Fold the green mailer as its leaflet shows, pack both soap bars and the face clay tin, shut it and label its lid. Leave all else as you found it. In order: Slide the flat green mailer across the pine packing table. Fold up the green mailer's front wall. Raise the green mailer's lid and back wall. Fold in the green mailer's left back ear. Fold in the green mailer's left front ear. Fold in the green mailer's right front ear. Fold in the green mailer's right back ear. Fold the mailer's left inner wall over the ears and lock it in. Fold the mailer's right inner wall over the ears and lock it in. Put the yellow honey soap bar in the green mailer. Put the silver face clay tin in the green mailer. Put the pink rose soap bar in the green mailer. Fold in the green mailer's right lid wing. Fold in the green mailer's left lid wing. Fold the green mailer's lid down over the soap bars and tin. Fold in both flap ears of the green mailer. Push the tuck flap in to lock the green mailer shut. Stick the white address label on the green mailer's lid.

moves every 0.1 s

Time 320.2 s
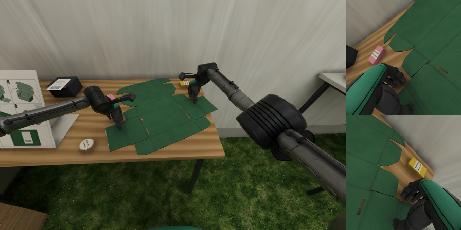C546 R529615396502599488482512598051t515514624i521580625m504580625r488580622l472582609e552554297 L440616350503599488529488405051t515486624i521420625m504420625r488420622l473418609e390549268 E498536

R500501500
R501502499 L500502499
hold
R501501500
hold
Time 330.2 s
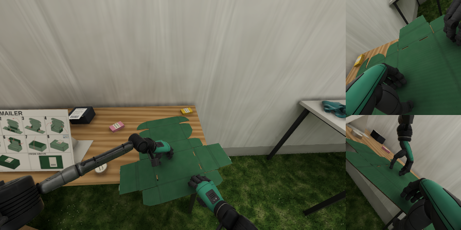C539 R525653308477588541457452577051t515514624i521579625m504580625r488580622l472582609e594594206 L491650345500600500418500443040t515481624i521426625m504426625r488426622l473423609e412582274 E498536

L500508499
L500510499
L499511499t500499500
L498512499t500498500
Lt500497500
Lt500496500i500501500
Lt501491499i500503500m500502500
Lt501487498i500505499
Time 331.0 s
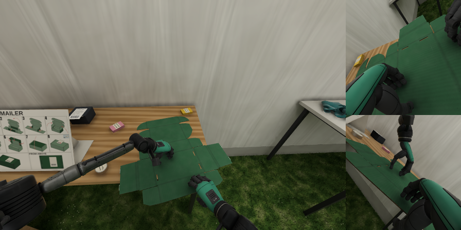C539 R525653308477588542457452577051t515514624i521579625m504580625r488580622l472582609e594595206 L491650346500600500418500443040t515482624i521427625m504426625r488426622l473423609e413583275 E498536

R499500503
R497500512 L498513498m500501500
R495499521 L499513499t500490499i500501500
R495494524498500499500 Lt500492500i500499501
R496488522497500498500 Lt500494500i500498501m500501500
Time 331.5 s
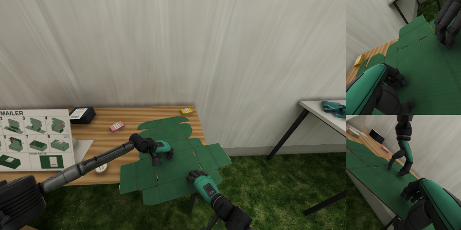C539 R523652315477588541457453577051t515513624i521579625m504580625r488580622l472582609e595597213 L491650346500600500418500443037t515481624i521431624m504427625r488426622l473423609e413583275 E498536

R497480518495501497500 Lt500495500i500497501
R496473516493501496500 Lt500496500m500499500
R494471519490501495500t501509500 Lt500497500
R492474524489501494500t502512500 Li501497500
R491479528488501494500t502513500 Lt500498500
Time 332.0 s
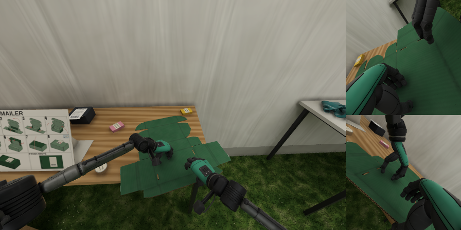C539 R521640323485595528455468583059t513506624i521579625m504580625r488580622l472582609e600595231 L491650346500600500418500443036t515480624i520430625m504427625r488426622l473423609e413583276 E498536

R490485532489501494500t503514500e491502549
R490492534491500495500t503514500e485503545 Li500498501
R490498535493500497500e481504538 Lt501497500
R490506533495500498500t502512500 Lt501496500i500499500
R491510530 Li500499500
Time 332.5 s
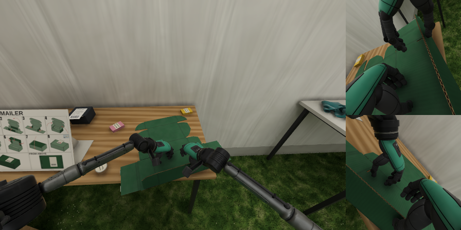C539 R517638338493599513453485587050t515515625i521579625m504580625r488580622l472582609e593597252 L491650346500600500418500443037t515480624i521429625m504427625r488426622l473423609e413583275 E498536

R494510522t501509500 Lt501497500
R496507514500500500500
Rt500508499 Lt501496500
Rt500508499
hold
Rt499508499
Rt499507499
hold
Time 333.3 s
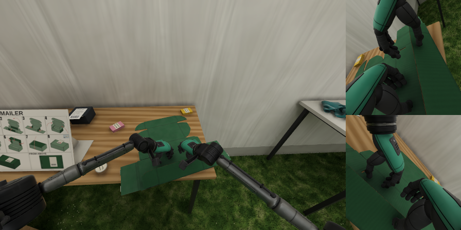C539 R516640343494599512453486587050t516515625i521579625m504580625r488580622l472582609e589597256 L491650346500600500418500443036t515479624i521429625m504427625r488426622l473423609e413583275 E498536

hold
R501498499498500499500t499507499
R503496495496500498500
R504494489496500498500t499506499
R505494485497500499500t499504499
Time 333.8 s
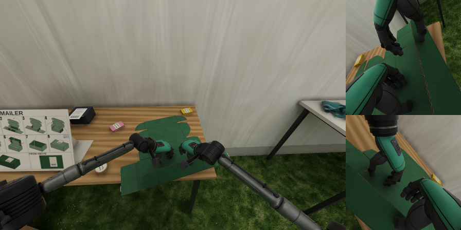C539 R517638339496600508453491588047t515518624i521579625m504580625r488580622l472582609e590597256 L491650346500600500418500443037t515479624i521429625m504427625r488426622l473423609e413583275 E498536

R506495482
R506497481499500500500t499501500
R505501481
R505504481t500499500
R505506483t500498500
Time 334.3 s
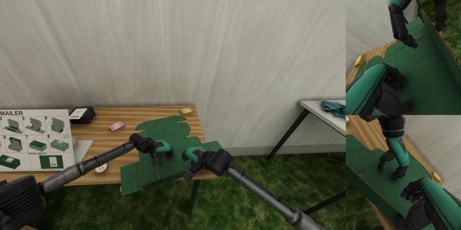C539 R520638329496600507453492588046t514518624i521579625m504580625r488580622l472582609e596596249 L491650346500600500418500443037t515479624i521429625m504427625r488426622l473423609e413583275 E498536

R504506487t501496500
R502504493
hold
hold
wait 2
R500501502
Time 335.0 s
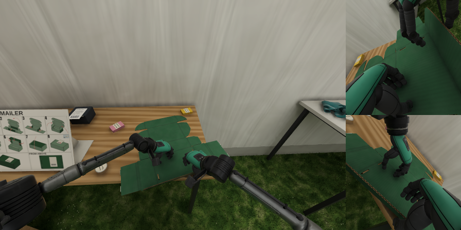C539 R521639325496600507453492588050t515515624i521579625m504580625r488580622l472582609e598595245 L491650346500600500418500443037t515479624i521429625m504427625r488426622l473423609e413583275 E498536

R500502503
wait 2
R500500502
hold
R500500503
R501497507504498502500
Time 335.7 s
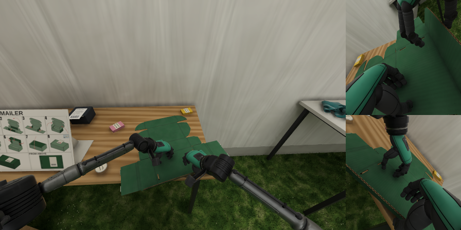C539 R521639326496600507452492588050t515515624i521579625m504580625r488580622l472582609e598595246 L491650346500600500418500443037t515479624i521429625m504427625r488426622l473423609e413583275 E498536

R501495513508496504500
R499495520507496504500
R496496527503497502500
R492500531499499500500t499500501
R491505531498500499500t498501501 L499514498
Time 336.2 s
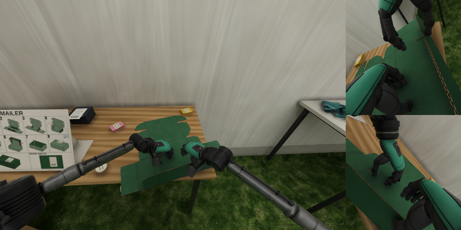C539 R518637338492599514449484584054t516511625i521579625m504580625r488580622l472582609e596595251 L491650346500600500418500443036t515479624i521429625m504427625r488426622l473423609e413583275 E498536

R492510528498500499500
R494512523t498505500
R497509514
Rt497508499
Rt497510499
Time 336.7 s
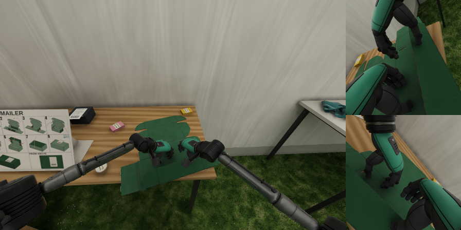C539 R516640345492599512449486585056t517508625i521579625m504580625r488580622l472582609e590596258 L491650346500600501418500443036t515479624i520429624m504427625r488426622l473423609e413583276 E498536

R500502503t496511499
Rt496511499
R500504504t497512499
R499506504t498512499
R499507504t498512499
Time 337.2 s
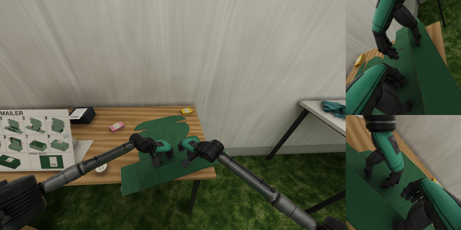C539 R516641346492599512449486585055t514510624i521579625m504580625r488580622l472582609e590596258 L491650346500600501418500443036t514479623i520428625m504427625r488426622l473423609e413583276 E498536

R500508504t498513499
Rt499514499
R500508503
R500509504t499515499
Rt500516499
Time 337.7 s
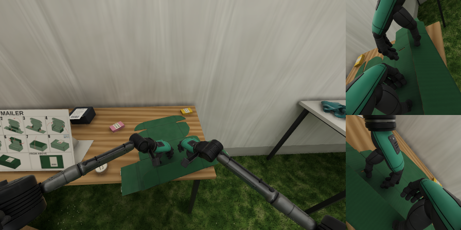C539 R516641346493599512449486585054t514510624i521579625m504580625r488580622l472582609e589596259 L491650346500600501418500443036t514478623i520428625m504427625r488426622l473423609e413583276 E498536

R501509504
Rt500517499 L498515498499500500500
R501510504t500518499
hold
Rt501518498
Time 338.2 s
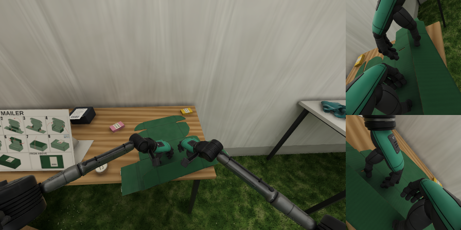C539 R516642346493599511449487585053t514511624i521579625m504580625r488580622l472582609e589596259 L491650346500600501418501443035t514478623i520428625m504427625r488426622l473423609e413583276 E498536

Rt501519498
R500509504
Rt501519498
Rt501520498
R500509504
R500502503499500500500t502521498
R502501500499499500500
R503501497499499500500
R504498491498499499500
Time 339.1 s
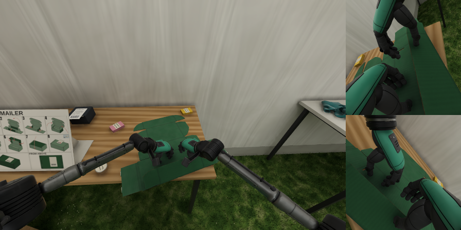C539 R517641344495599509448490585045t515520624i521579625m504580625r488580622l472582609e590596258 L491650346500600501418500443035t514478623i520428625m504427625r488426622l473423609e413583275 E498536

R505494486t501511498
R506494482499500500500t501505498 L498514498
R506497480t501500499
R507501478t501496500
R507503479t500493501 L498514497
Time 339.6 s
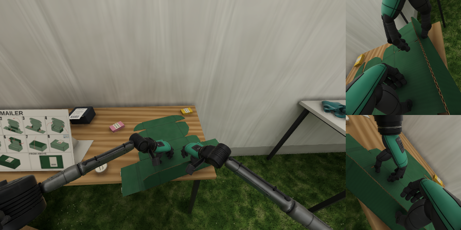C539 R520639335495600507448491585037t516527622i521579625m504580625r488580622l472582609e596594252 L491650346500600500418500443035t514478623i521428625m504427625r488426622l473423609e413583275 E498536

R506505482t500491502
R505507486t499490502
R503505492t499492501
hold
hold
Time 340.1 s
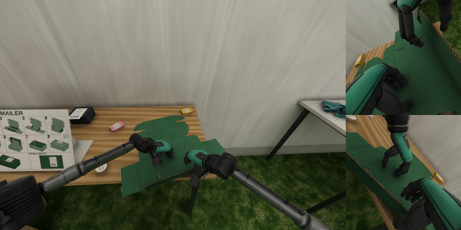C539 R522640328495600507448491585050t515515624i521579625m504580625r488580622l472582609e600594247 L491650346500600501418500443035t514478623i521428625m504427625r488426622l473423609e413583275 E498536

Rt500499500
R499501502t500503500i500497500m500498500r500497500l500496500 L498512497
R496502500t500505500i500495500m500495500r500495500l500494500 L498501497
R492502498499501499500t500505500i500495500r500495500l500494500 L498488498499499500500
R487502495499502499500t500504500i500495500m500495500r500495500l500494500 L496476501499496497500
R485502494499503499500t500504500i500495500m500495500r500495500l500494500 L494472503497493495500t500504501i500498501m500499501
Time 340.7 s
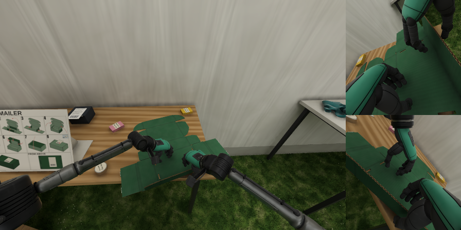C539 R519641326496600506449493586040t515519624i521574625m504574625r488575622l472575609e597595246 L490645345501600499419501441033t515476624i521428625m504427625r488426622l473423609e411581274 E498536

R484503493t500504500i500495500m500495500r500495500l500494500 L490482504495490493500
R490502495499501500500t500504500i500495500m500495500r500495500l500495500 L493492504496493495500
Rt500504500i500495500m500495500r500495500l500495500
Rt500505500i500495500m500495500r500495500l500495500 Lt500501500
R500500499t500505500i500495500m500495500r500495500l500495500 L500499501500499500500
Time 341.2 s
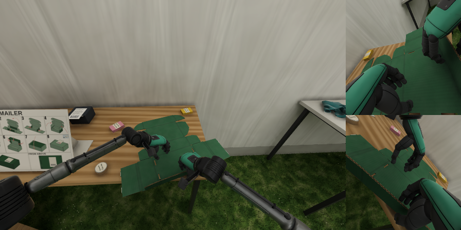C539 R515642325497600505451494587026t515525625i521566625m504566625r488567622l472566609e594598246 L488641346508600495425502434039t515480625i521426626m504426626r488426622l473423609e408580273 E498536

R497498497499501499500t500505500i500495500m500495500r500495500l501495500 L499495503499497498500
R493498496498502499500t500505500i500495500m500495500r500495500l501495500 L496492505497493495500
R492499497499502499500t500505500i500495500m500495500r500495500l500495500 L492494506495489493500
R493501497t500505500i500495500m500495500r500495500l500495500 L488497506494487491500
R496501498t500505500i500495500m500495500r500494500l500495500 L487498506493486490500
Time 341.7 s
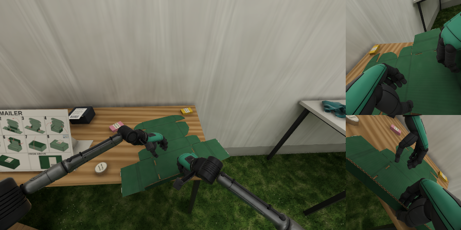C539 R512641323498600504453496588010t515533625i521558626m504558625r488559622l472558609e591599247 L486638348518598490436504423039t515480624i521426626m504426626r488426622l473423609e407581271 E498536

Rt500505500i500494500m500495500r500494500l500495500 L487498507493485490500
Rt500505500i500494500m500495500r500494500 L487499506493485491500
Rt499500500m500495500 L486498506493485491500
Rt501511496i499494497m500499499r500496500l500497500 L486499506493485490500
R500500500t503526489i499487494m500496497 L487498506493485490500
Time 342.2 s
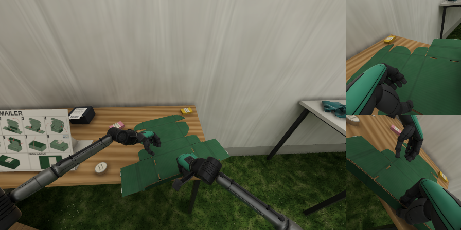C539 R512642323498600504453496588000t515536625i521552626m504551625r488551622l472553609e591599247 L479637352539591486460503409039t515480624i521426626m504426626r488426622l473423609e404582267 E498536

Rt505538480i498481490m500493495 L487498506493485490500
Ri498479489 L487498506493486491500
Ri497477488m501491495r501493497l500498500 L487499505493486491500
L487498505493485490500
L487498505493485490500
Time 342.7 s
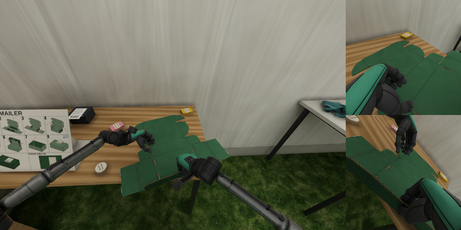C539 R512642323498600504453496588000t516540624i521553626m504551624r487549622l472549609e591599247 L473635355558581487485495401039t515480624i521426626m504426626r488426622l473423609e401583263 E498536

Rt504535481 L487499505493485490500
L488499505493486491500
L487498505493486491500
L487498505493485490500
L488499505493485490500e495499495
